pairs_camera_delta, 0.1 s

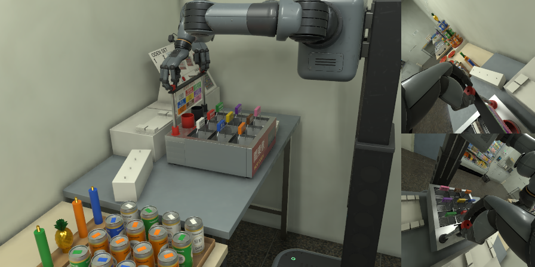R 9 -285 1664, 5 92 39, 35 35 -87, 18, tips 17 30 122, 25 64 124, 6 64 123, -13 40 64. L -108 -180 1443, 5 92 40, 58 -35 73, 18, tips 16 -30 123, 25 -65 124, 6 -64 123, -13 -40 64. Base. Camera 741, -5 -91 -40

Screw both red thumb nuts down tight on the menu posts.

R: position x=+0 y=+0 z=-2 rotation rx=+1.3 ry=+14.1 rz=+6.2 grip=-15 thumb thumb_x=+3 thumb_y=+29 thumb_z=-11 index index_x=-1 index_y=-15 index_z=-5 middle middle_x=+0 middle_y=-14 middle_z=-5 ring ring_x=+0 ring_y=+0 ring_z=-3 | L: position x=-1 y=+0 z=-2 rotation rx=+1.1 ry=+16.3 rz=+6.9 grip=-15 thumb thumb_x=+4 thumb_y=-30 thumb_z=-12 index index_x=-1 index_y=+17 index_z=-6 middle middle_x=+0 middle_y=+13 middle_z=-5 ring ring_x=+0 ring_y=+0 ring_z=-2 | base forward=+0 left=+0 turn_left=+0.0
